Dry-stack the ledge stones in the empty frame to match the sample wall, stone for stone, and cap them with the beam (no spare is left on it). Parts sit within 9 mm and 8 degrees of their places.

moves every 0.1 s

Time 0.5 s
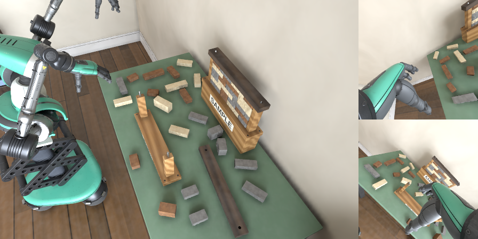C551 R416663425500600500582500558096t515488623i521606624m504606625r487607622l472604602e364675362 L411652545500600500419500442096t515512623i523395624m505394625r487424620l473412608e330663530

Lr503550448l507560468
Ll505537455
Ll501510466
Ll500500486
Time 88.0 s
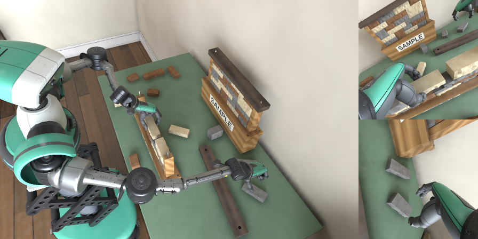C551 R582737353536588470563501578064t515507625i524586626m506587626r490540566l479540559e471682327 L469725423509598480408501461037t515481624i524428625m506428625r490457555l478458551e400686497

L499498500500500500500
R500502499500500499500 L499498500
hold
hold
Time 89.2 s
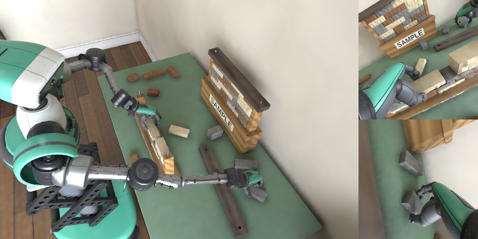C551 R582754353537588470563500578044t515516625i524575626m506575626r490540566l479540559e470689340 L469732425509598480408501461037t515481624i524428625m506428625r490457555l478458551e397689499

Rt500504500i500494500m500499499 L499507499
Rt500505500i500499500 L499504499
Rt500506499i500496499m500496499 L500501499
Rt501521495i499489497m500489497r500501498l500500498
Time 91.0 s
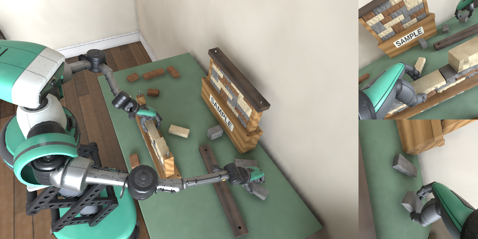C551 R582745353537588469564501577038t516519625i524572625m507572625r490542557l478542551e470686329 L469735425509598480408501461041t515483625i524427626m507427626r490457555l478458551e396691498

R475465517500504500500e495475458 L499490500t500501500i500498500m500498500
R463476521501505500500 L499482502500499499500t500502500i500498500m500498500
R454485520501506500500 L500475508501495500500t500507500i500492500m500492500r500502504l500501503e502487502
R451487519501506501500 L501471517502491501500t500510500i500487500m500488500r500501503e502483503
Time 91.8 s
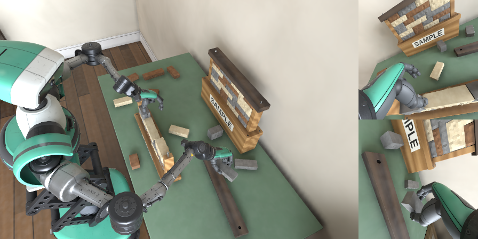C551 R547732369532587464575500567038t515519625i524572625m507572625r490542556l478542551e463675303 L471720443511598486419501442064t514493625i524414626m507413626r490459562l478460556e393683503

R457498532500505501500 L515502549503485502500r500500502e493497505
R460500533500505501500 L518509546503485502500r500500502e497500502
R467502528500504500500 L517517544503484502500r500500502l501500501e499503500
R475502520500503500500 L514522540502485502500r500500502
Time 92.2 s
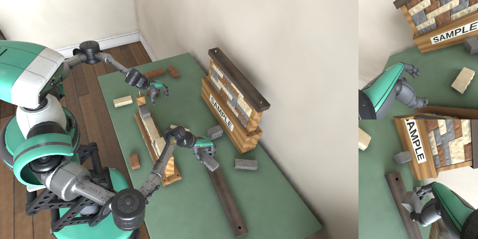C551 R530732381530587462579500561038t515519625i524572625m507572625r490542556l478542551e465676307 L478723463510599492434501425064t514493625i524414626m507413626r490459564l478460558e391682504

R486501510 L509522531501491501500l501500501
L505518521501497500500l500501501
L501510510
hold
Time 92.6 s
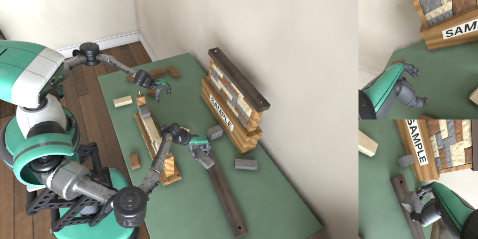C551 R527733384529587461580500560038t515519625i524572625m507572625r490542556l478542551e465676308 L481731473509599493441500420064t514493625i524414626m507413626r490459566l478461559e390685504

hold
hold
R499499501 L500500500
hold
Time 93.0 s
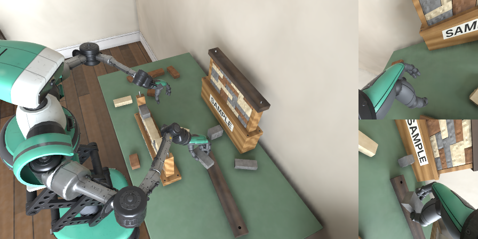C551 R527733384529588461580500560038t515519625i524572625m507572625r490542556l478542551e465676308 L481731473510599494440501420064t514493625i524414626m507413626r490459566l478461560e389685504

R499495501e499506500 L500496499e500505498
R500487500e495513500 L500487499e497514493
R500478500e491513501 L499479499501500499500e495517487
R499473499500500499500e490509503 L499475500e494514483
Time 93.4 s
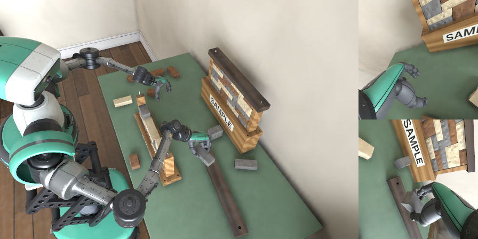C551 R527726384529588461580500560038t515519625i524572625m507572625r490542556l478542551e464680308 L481724473510599494440502420064t514493625i524414626m507413626r490459566l478461560e388689501

R498475499e489508505 L499477500e496513480
R500481500e489508507 L499482500e496512479
R501489500e490511508 L500490500e496514478
R500498500500501500500e492514507 L500499500500499501500e498517481
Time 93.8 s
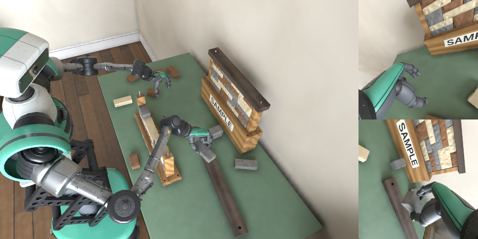C551 R527719384529587461580500560038t515519625i524572625m507572625r490542556l478542551e459684311 L481717473510599494440501420064t514493625i524414626m507413626r490459566l478461560e387694493

Re496511504 Le500512490
L500500500500500500500
hold
L500498500
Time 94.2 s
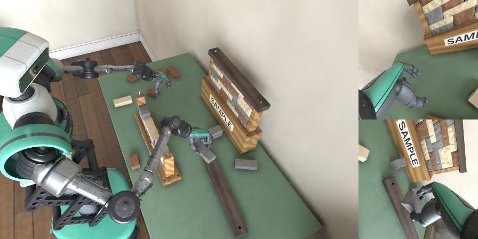C551 R527720384529587461580500560038t515519625i524572625m507572625r490542556l478542551e458687312 L481718473509599494441501419064t514493625i524414626m507413626r490459566l478461560e387698490

Re502496499
Re505487497
Re507479496
Re507476496
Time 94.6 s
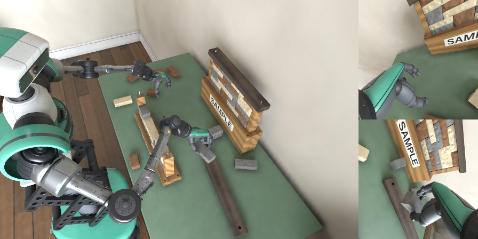C551 R527720384529587461580500560038t515519625i524572625m507572625r490542556l478542551e459682310 L481718473510599494441501419064t514493625i524414626m507413626r490459566l478461560e387698490

R499498500500499501500e506476497
R499499500e506477498
R500499500500500500500e505477499
Re504480499
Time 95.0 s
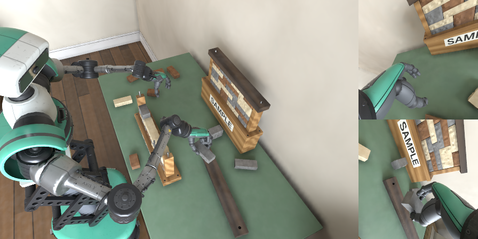C551 R527720384529587461580501560038t515519625i524572625m507572625r490542556l478542551e462672309 L481718473510599494441501419064t514493625i524414626m507413626r490459566l478461560e387698490

hold
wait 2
R499498500
hold
R498497502 L499499502500501500500
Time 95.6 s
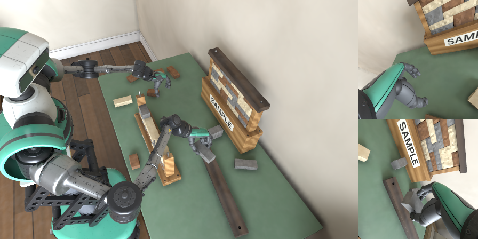C551 R527720384529587461580501560038t515519625i524572625m507572625r490542556l478542551e462669309 L481718473510599494441501419064t514493625i524414626m507413626r490459566l478461560e387697490

R491493507 L496500510500505500500
R481488515 L493501520501509501500
R472483524500502500500e507494515 L490504531501514501500
R466481531499504500500 L488506537501517501500
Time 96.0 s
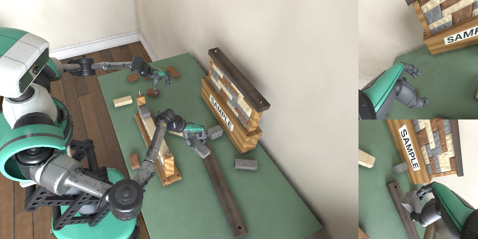C551 R520716390528588461581500559038t515519625i524572625m507572625r490542556l478542551e464668312 L479719481508600494431501428064t514493625i524414626m507413626r490459566l478461560e380696495

R464482535499505500500 L485502540502518501500
R463483535500505500500 L482495538502518501500
R462484534500505500500 L480486536502518501500
R461485532500506500500e506497539 L479480534502518501500
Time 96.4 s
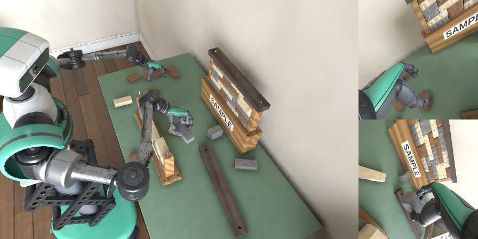C551 R504709405526587459585500553038t515519625i524572625m507572625r490542556l478542551e467668326 L471718497504600495414501449064t514493625i524414626m507413626r490459566l478461560e366691503

R459488531500506500500e504496540 L479475532502518501500
R457493528499506500500e502499539 L480472530502517501500
R455502522499505501500e500502535 L481470529502517501500
R456511515500505501500e499496529 L482471528502517501500
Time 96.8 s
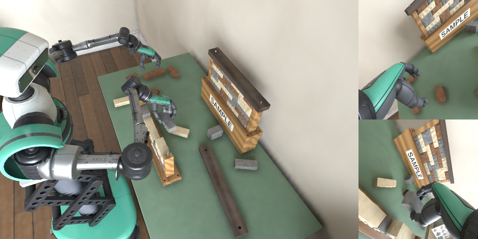C551 R485707416522587456589501545038t515519625i524572625m507572625r490542556l478542551e468668342 L462706511502600498404501473064t514493625i524414626m507413626r490459566l478461560e356682508

R462524504500506500500e499491520 L485477523502514501500
R471534496500506500500e500489512 L489485517502510500500
R484533494500504501500e500492507 L495493508501505500500
R493526496500502501500e500495505
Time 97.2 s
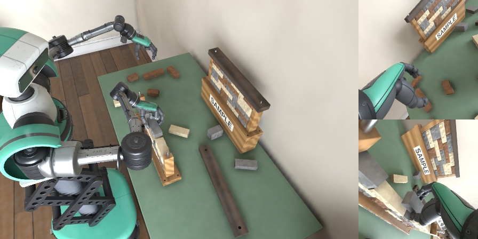C551 R473719416519587455592500539038t515519625i524572625m507572625r490542556l478542551e468664348 L457699518501600500401501488064t514493625i524414626m507413626r490459566l478461560e353678510

R498514499500501501500e500497502
L500500500
R500498500i498480494m499481492r499501500
hold
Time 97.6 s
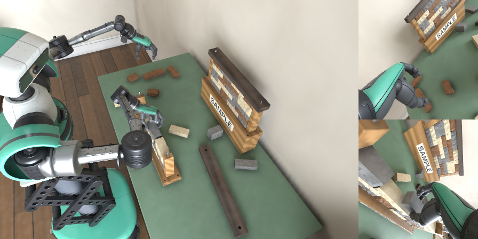C551 R472723416518587454593501538038t515519625i524572625m507572625r490542556l478542551e468663349 L458699518501600500401501488064t514493625i524414626m507413626r490459566l478461560e353678510

hold
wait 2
R500500500
hold
hold
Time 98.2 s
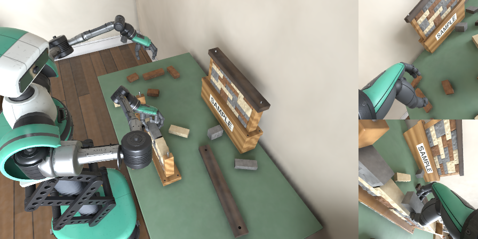C551 R472723416518587455593501538038t515519625i524572625m506572625r489543556l478542551e468664349 L458699518501600500401501488064t514493625i524414626m507413626r490459566l478461560e353678510

hold
R500503498
R501508497
R501510496500501500500
R502508495
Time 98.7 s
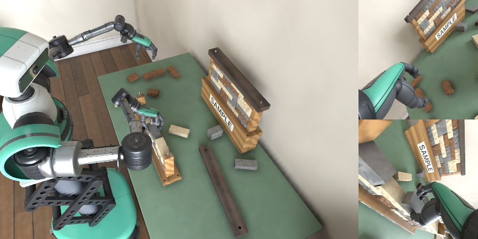C551 R473726415517587454593501537038t515519625i524572625m506572625r489543556l478542551e468665348 L458699518501600500401501488064t514493625i524414626m507413626r490459566l478461560e353678510

R502505496
R501502498
hold
R499500500
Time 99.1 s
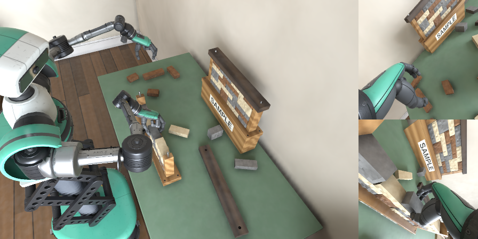C551 R473728414517587454593501537038t515519625i524572625m506572625r489543556l478542551e468666347 L458699518501600500401501488064t514493625i524414626m507413626r490459566l478461560e353678510

hold
hold
R500500500t502530492i499485497m499485495 L500492495500496500500
Rt501510498i500495499m500495498 L501484489500491500500
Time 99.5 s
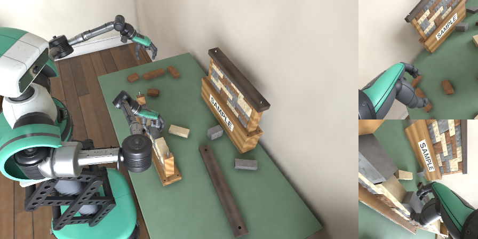C551 R473728414517587454593501537038t515519625i524572625m506572625r489543556l478542551e468666347 L458698518501600500401501486064t514493625i524414626m507413626r490459566l478461560e353677510

Rt500499500i500501500m500501500 L502476481500487500500
R500497499t500499500m500501500 L502474475500484500500
R500490499t500499500i499502500m500502500 L505475471500482500500
R501481499t500499500i500502500m500502500 L508480468500482501500
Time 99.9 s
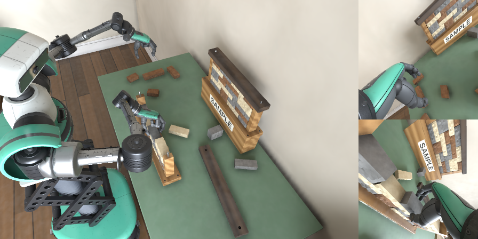C551 R473727414517587454593501537043t516516625i524574626m506574625r489543556l478542551e468665347 L459688508501600500407501464064t514493625i524414626m507413626r490459566l478461560e359677510

R505472495501499501500t500495500i500505500m500505500r500499501l500499501 L512491468500483501500
R511467488502498501500t499491500i500510500m500510500r500500503e503481478 L515504470500483500500
R521468478505497502500t499491500i500511500m500511500r500498506l500499504e502481459 L516518477500482500500
R529472469507495503500t500495500m500507500r500499503l501499503e498486441 L514529485500482500500
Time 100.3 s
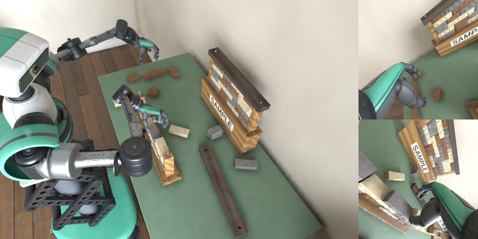C551 R478714409517589458592501540060t515509625i524583626m506584625r490542559l478541552e469659337 L465689496501600500420501441064t514493625i524414626m507413626r490459566l478461560e372680506

R534477464509494504500i500503500r501497504l501499506e491491434 L510535494500483500500
R536482462509494504500r501498503e485494436 L505538501500483500500
R537485462509494505500r500499503l501499504e480497440 L501538507500482500500
R537488462508494505500l500500502e476500445 L497539512500482500500e498511496
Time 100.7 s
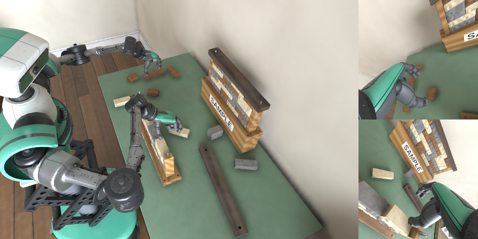C551 R493706393514595472588501548065t515507625i524586626m506586625r490539564l479539558e463656309 L468705496501600500438500421064t514493625i524414626m507413626r490459566l478461560e375686503

R537489461508494505500r500501502l500500501e474500452 L495537515500483500500
R537490460509494505500 L493537517500483500500
R537492460509494505500 L492538516500482500500
R537493459508494505500 L492537516500482500500
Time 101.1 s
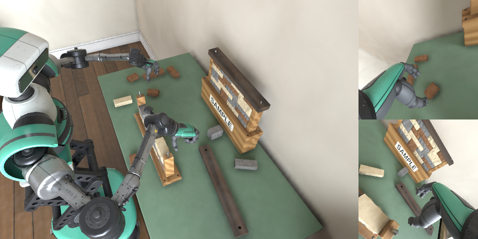C551 R507702379509598484583501555065t515507625i524586626m506586625r490540566l479539559e453656291 L466719502501600500458500409064t514493625i524414626m507413626r490459566l478461560e373691501

R537494459508494505500 L493537514500483500500
R536495461508495505500 L494536511500484500500
R529496468506496504500 L496531507500486500500
R521497477504496503500 L498523504500490500500
